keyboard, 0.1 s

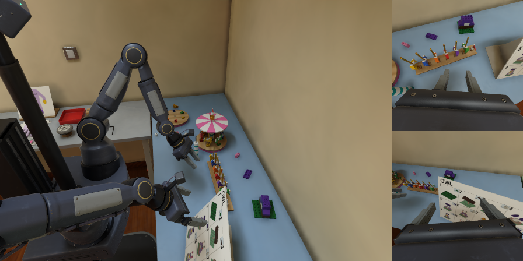R -12 648 454, 64 71 29, 41 0 -91, 110. L -9 804 803, 58 80 -17, -28 0 -96, 40. Base. Camera 987, -1 61 79, 100 1 0

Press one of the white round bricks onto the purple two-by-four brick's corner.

L> a9 f4 s5 e4
